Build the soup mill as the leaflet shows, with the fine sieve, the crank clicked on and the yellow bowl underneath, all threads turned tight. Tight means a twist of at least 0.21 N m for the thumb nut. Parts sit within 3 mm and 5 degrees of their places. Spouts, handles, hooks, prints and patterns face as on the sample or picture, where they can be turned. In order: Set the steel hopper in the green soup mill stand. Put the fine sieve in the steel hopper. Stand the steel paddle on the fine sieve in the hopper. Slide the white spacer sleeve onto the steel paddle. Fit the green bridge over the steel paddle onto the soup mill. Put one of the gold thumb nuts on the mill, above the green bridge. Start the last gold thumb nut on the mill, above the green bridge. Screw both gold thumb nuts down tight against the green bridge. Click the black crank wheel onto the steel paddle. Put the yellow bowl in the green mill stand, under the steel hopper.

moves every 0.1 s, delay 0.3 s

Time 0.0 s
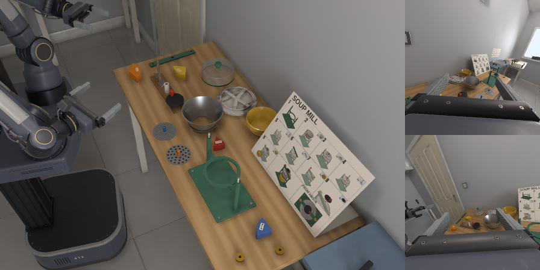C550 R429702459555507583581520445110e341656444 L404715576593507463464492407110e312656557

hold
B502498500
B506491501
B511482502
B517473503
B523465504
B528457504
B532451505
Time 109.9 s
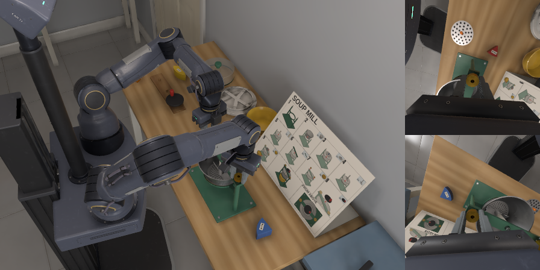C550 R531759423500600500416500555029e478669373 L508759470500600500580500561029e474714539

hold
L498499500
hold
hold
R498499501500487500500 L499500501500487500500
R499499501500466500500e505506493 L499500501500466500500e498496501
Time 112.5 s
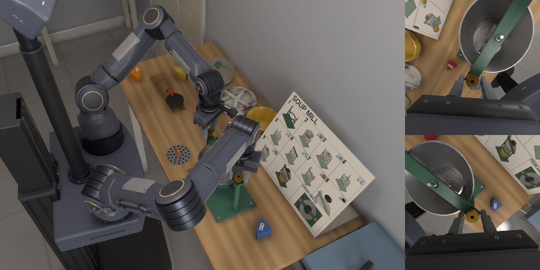C550 R531760423500600500599500487038e490691356 L508759470500600500454500411038e463687532

R499499500500442500500 L499499501500442500500
R498500500500441500500 L499499501500441500500
R498499500500442500500e508518497 L499500500500442500500
R498500500500441500500 L499500500500441499500
R499499500500442500500 L499499500500442499500
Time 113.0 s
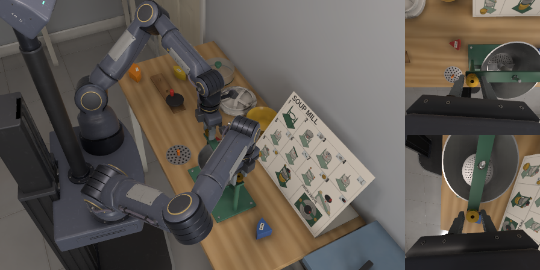C550 R531760423500600500562500578038e494699353 L508759470500600500553500415038e459680528

R499499500500442499500e507517499 L498499501500442500500
R499499500500454499500 L498499501500454500500
R498500500499476500500 L499499500500476500500
hold
R499499501
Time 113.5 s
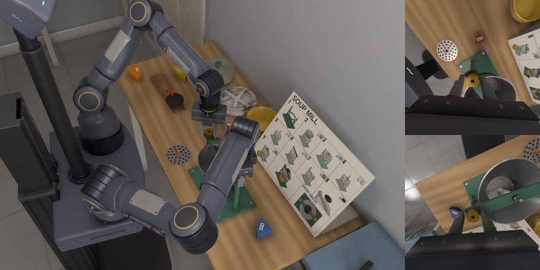C550 R530760422500600501465499594038e497708352 L508759470500600500600500501038e455674522

hold
R499499501500500500462 L499500501500501500462
hold
hold
L498499500
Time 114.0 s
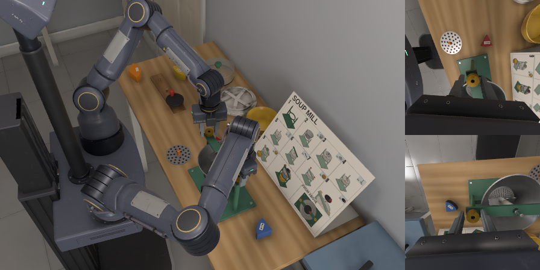C550 R530760422500600500454500589038e498708352 L508759470500600500599500513038e455673521

hold
hold
R499499500500513499500 L498499500500512500500
R499499500500535499500 L498499500500534500500
R499499500500551500500e496488502 L498499500500551500500e508512513
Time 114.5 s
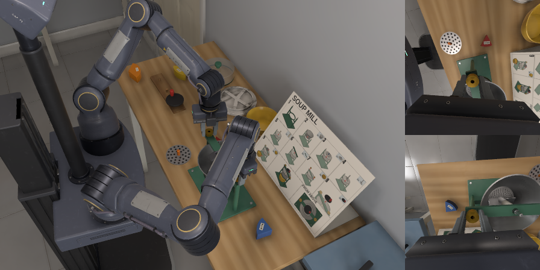C550 R530760423500600500454500589029e498708352 L508759470500600500599500513029e455673521

R499499500500558500500 L498499500500558500500
R499499500500559499500 L498499500500559500500
R499499500500559499500 L498499500500559500500
R500499500500558500500e494486504 L498499500500558500500
R500499500500560500500 L498499500500560500500
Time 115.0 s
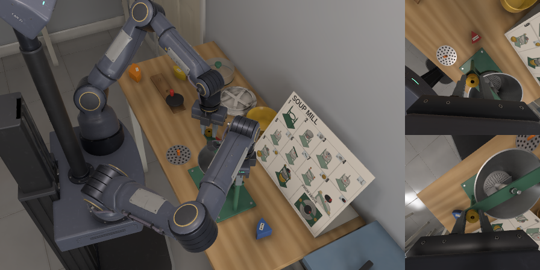C550 R530760423500600500523500597029e495701353 L508760470500600500584500445029e458678526

R500499500500559499500 L498499500500558500500
R500499500500560499500 L498499500500559500500e510517511
R500499499500559500500e494485506 L498499500500558500500
R500499499500559500500 L498499500500558500500
R499499499500559499500 L498499500501559500500
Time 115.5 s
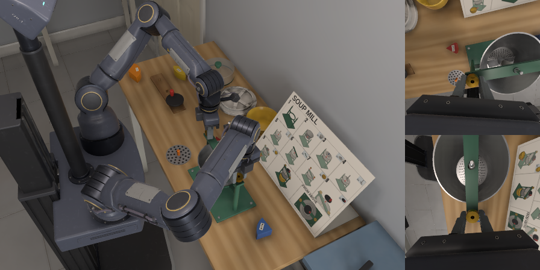C550 R530760423500600500595500530029e491693356 L508760470500600500496500400029e462685532

R499499499500558499500 L498499500501558500500
R499499499500559500500e494487508 L498499500501559500500
R499499499500560500500 L498499499500559500500
R499499499500558500500 L498499499500558500500e509519505
R499499499500558500500 L498499499500559500500
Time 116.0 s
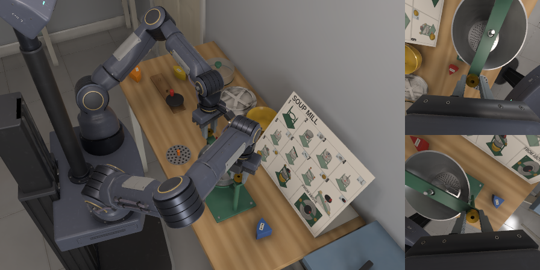C550 R531760423500600500575500434029e487685359 L508760470500600500412500452029e466693536

R499499499500559500500 L498499499500560500500
R499499499500558500500 L498499499500558500500
R499499499500558500500 L498499499501558500500e507517503
R498499499500559500500 L498499500501558500500
R498499499500558500500e496493508 L498499500500558500500
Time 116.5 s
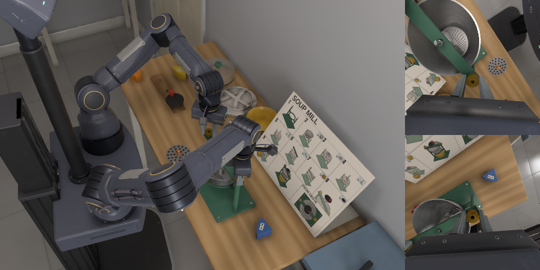C550 R531760423500600500492500400029e484679363 L508760470500600500409500542029e469700538

R498499499500558500500 L498499500500559500500
R498499500500558500500 L498499500501559500500
R498499500500558500500 L498499500501558500500e507515499
R498499500500558500500 L498499500501558500500
R498499500500559500500 L498499500501559500500
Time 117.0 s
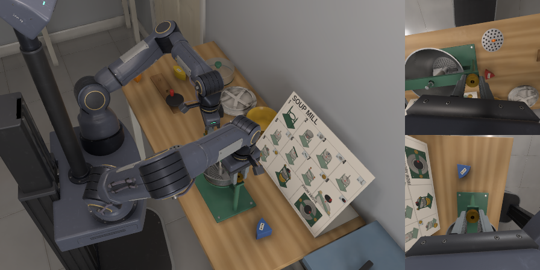C550 R531760422500600500406500465029e480673369 L508760470500600500499500600029e472709539

R499499500500546500500 L498499500501546500500
R499499500500524500500 L498499500501524500500
hold
hold
hold
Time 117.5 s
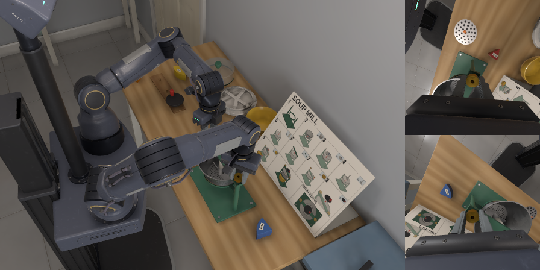C550 R530760422500600500415500553029e478669373 L508760470500600500578500562029e474714539

R499499500500500500510 L498499500500499500510
R499499500500500500509 L498499500500499500509
hold
L498499500501500500500
R499499500500487500500 L499500500501488500500e501501499
R499499500500465500500 L499500500500466500500
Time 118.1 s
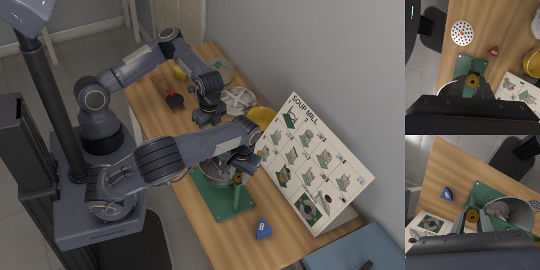C550 R530760422500600500416500555038e478669373 L508760470500600500579500561039e474714539

R499500500500449500500e506509490 L499499500500450500500
R499500500500444500500 L499499500500445500500
R499500500500442500500 L499499500500443499500
R500499500500442500500 L499499500500443499500e496489500
R500499500500442499500 L499499501500443500500
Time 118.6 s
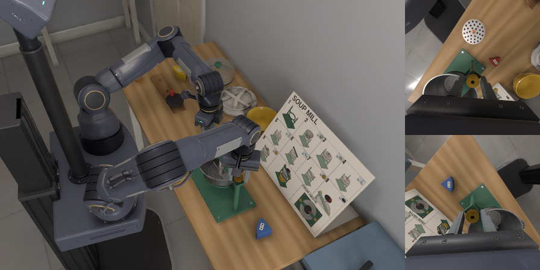C550 R530760422500600500400500497038e480672370 L508760470500600500532500595038e473711539

R499499500500442500500e508512489 L499500500499443500500
R499499501500441500500 L499499500499442500500
R499499501500441500500 L499499500500442499500
R499499501500441500500 L499499500500442500500e495486497
R499499500500442500500 L498499500500443500500
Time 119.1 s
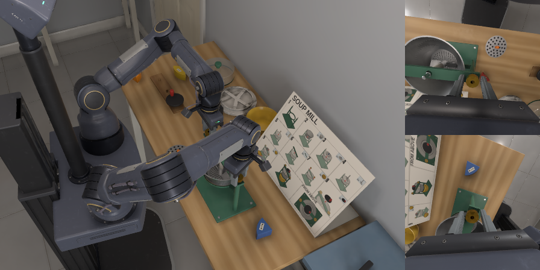C550 R531760422500600500451500413038e483677365 L508760470500600500437500578038e470704538

R499500501500442500500 L499499501500444500500
R499500501500441500500e509517490 L499499501500443499500e494487496
R498500501500443500500 L499499500499444499500
R499499500500442500500 L499500500500442499500
R498498501500442500500 L499499500500443500500
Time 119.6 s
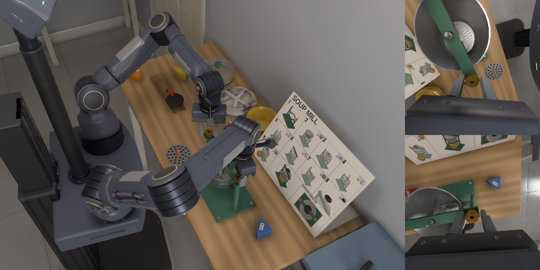C550 R531760423500600500550500413038e487683361 L508760470500600501401500488038e467696536

R498499500500442500500e510518492 L499499500500443500500
R498500500500441500500 L499499501499442500500
R499500500500441500500 L499500500500443500500
R499499501500441500500 L499499500500442499500e494488492
R498499500500442500500 L498499500500443499500
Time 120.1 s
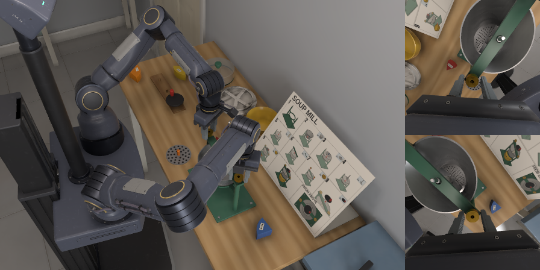C550 R531760423500600500600500497038e491691356 L508760470500600500457500410038e463688533

R498500500500442500500e509519495 L498499501500444500500
R498499500500441500500 L499499501500443500500
R499499500500442500500 L499499500500443500500
R499499500500442500500e508518498 L499500500500443499500
R498500500500442500500 L499500501500456500500
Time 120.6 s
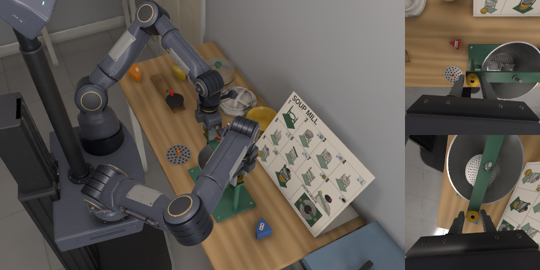C550 R530760423500600500553500585038e494700353 L508760470500600500553500415038e460681529

R498500500500441500500 L499499501500476500500
R499499500499454499500 L499499500500493500500
R499499501500477499500
R499499501500493500500
hold
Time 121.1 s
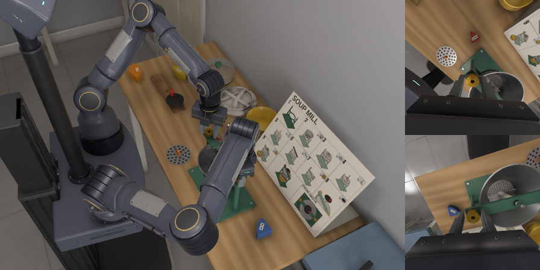C550 R530760422500600500460500592038e497707352 L508760470500600500592500462038e457677525

hold
R498500500500500500462 L498499501500500500462
hold
hold
hold
hold
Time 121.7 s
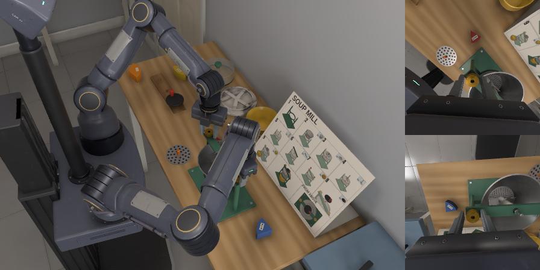C550 R530760422500600500454500589038e497708352 L508760470500600501592500462038e457677525

hold
hold
hold
R499499500499513499500e501500501 L499500501500512500500
R499499500499535499500 L499500501500534500500
R499499500500551500500 L499500501500550500500
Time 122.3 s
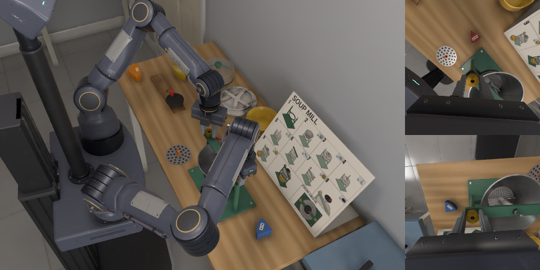C550 R530760423500600501454499589029e497708352 L508760470500600500592500462029e457677525

R500499500500557500500 L499500500500556500500e508516512
R500499500499559500500 L499500500500557500500
R500499500500559500500 L499500500500557500500
R500499500500558500500e495484505 L499500500500557500500
R500499500500559500500 L499500500500557500500
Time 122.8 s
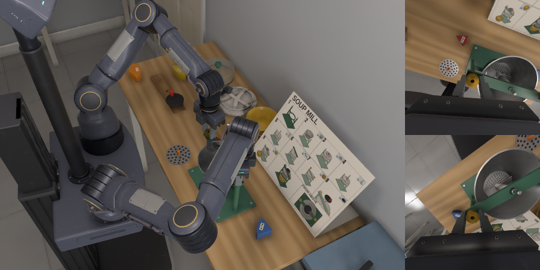C550 R530760423500600500523500597029e495702353 L508760470500600500546500411029e460682530

R500499499500560500500 L499500500500558500500
R500499499500558500500e493484507 L499500499500557500500e509519508
R500499499500558500500 L499500499500557500500
R500499499500559500500 L499500499500557500500
R499499499500560500500e494484508 L499500499501558500500
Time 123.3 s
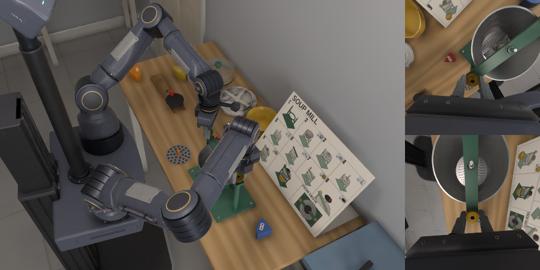C550 R530760423500600500595500530029e491693355 L508760470500600500450500414029e464690534

R499499499500560500500 L499500499501557500500
R499499499500559500500 L499500499500557500500e508518505
R499499499500560500500 L498500499500558500500
R499499499500560500500 L498500499500558500500
R499499499500558500500 L498500499500557500500
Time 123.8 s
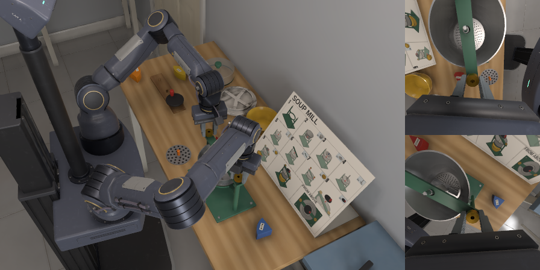C550 R531760423500600500575500434029e488685359 L508760470500600500400500495029e468697537

R498499499500557500500e495489508 L498500499500557501500e508517502
R498499499500558500500 L498500499500558501500
R498499499500558500500 L498500499500556500500
R498499499500558500500 L497500499500557500500e506516501
R498499499500559500500 L497500499500558500500
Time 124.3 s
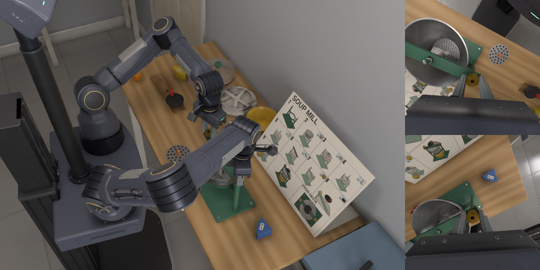C550 R531760423500600500491500400029e485679363 L508760470500600500436500577029e470704539

R498499500500559500500 L497500499501558500500
R498499500500558499500 L497500500501557500500e505512499
R498499500500558499500 L497500500501557501500
R498498500500559499500 L497500500501546500500
R498498500500558499500e497495507 L498500500501524500500
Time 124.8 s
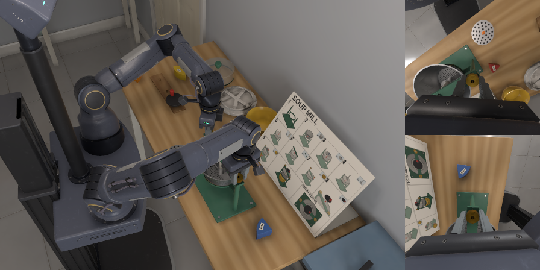C550 R531760422500600500406500465029e480673369 L508760470501600500539500592029e473712539

R499498500500547499500
R499498500500524499500
R499498500500507499500
hold
hold
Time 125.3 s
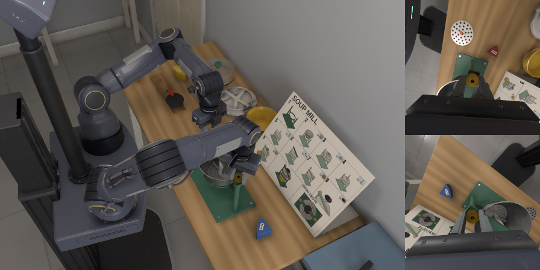C550 R530760422500600500415500553029e479670372 L508760470500600500580500560029e474714539

R499498500500500499510 L498500500500500500510
R499498500500500499509 L498500500500500500509
hold
hold
hold
L499499501
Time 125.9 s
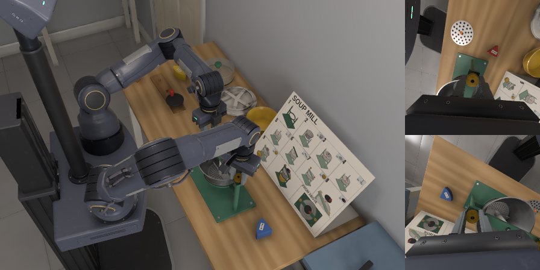C550 R530760422500600500416500555034e478670372 L508760470500600500580500560029e474714539

R499500500500488500500 L499499501500487500500e500500500
R499500500500466500500 L499499500500466500500
R499500500500448500500 L499499500500450500500
R500499500500442500500 L499499500500444500500e497489499
R500499500500442500500 L499499500500443500500
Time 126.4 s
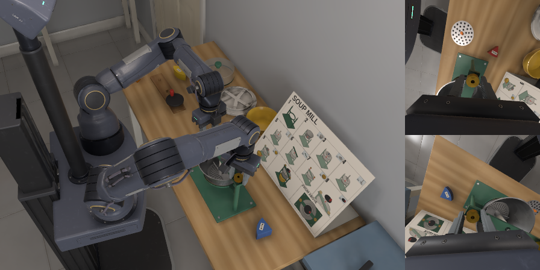C550 R530760422500600500411500545038e479670372 L508760470500600500572500569038e474714539

R499500501499442500500 L499500500500443500500
R499500501499441500500e508512490 L498499500500442500500e495488499
R499499500500442500500 L498499500500444499500
R500499500500443500500 L499499500500444500500
R499499500500442500500 L499499500500442500500e495487498
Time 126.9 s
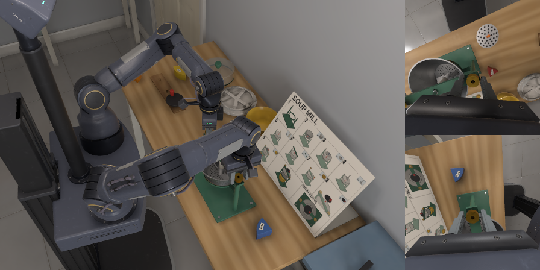C550 R531760423500600500415500447038e482675367 L508760470500600500481500598038e471707539

R499500501500442500500 L499499501500443500500
R499499501500441500500 L499500500500443499500
R499499501500442500500e509515490 L499499500500443499500
R499499501500442500500 L499499500499443499500
R499500500500442500500 L499499500499443500500e495488497
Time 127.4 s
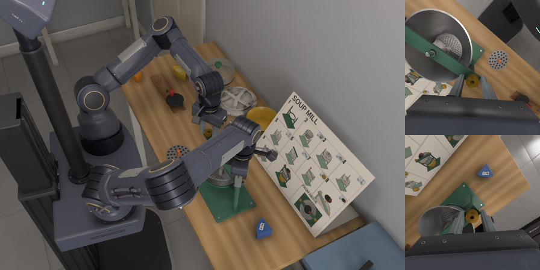C550 R531760422500600500490500400038e484679363 L508760470499600500411499546038e469701538

R498499501500442500500 L499499501500443500500
R498499501500441500500e509518491 L498500501500442500500
R498500500500442500500 L499499500500444499500
R498500500500442500500 L499499500500443500500
R498499500500442500500 L499499500500443500500
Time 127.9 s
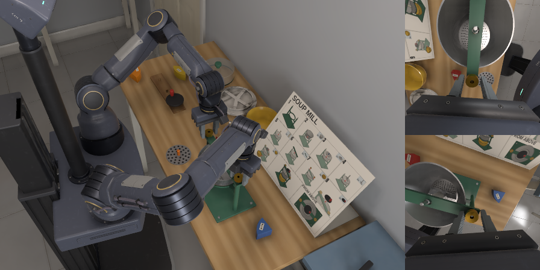C550 R531760423500600500586500449038e489688358 L508760470500600500419500441038e465692535

R498499501500442500500e509518494 L499500500500443500500e494487493
R498499500500442500500 L499499501500443499500
R499500500500442500500 L499499501500443499500
R499500500500442500500e508518496 L498499500500444500500
R499499500500442500500 L498499500500444500500
